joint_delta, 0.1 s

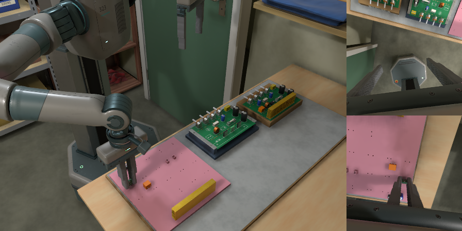R joints 108 74 -116 106 -88 80 51, 517 -508 43, 0 0 -100, -36 -93 0, 15. L joints 109 17 -82 109 -68 96 -85, 472 -2 265, 0 0 -100, 0 -100 0, 128. Torso joints 597. Base. Camera 910 -940 753, -37 67 -64, 88 47 -2

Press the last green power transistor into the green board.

R515485498499512508442485 L500500500500500500500500 B500500500
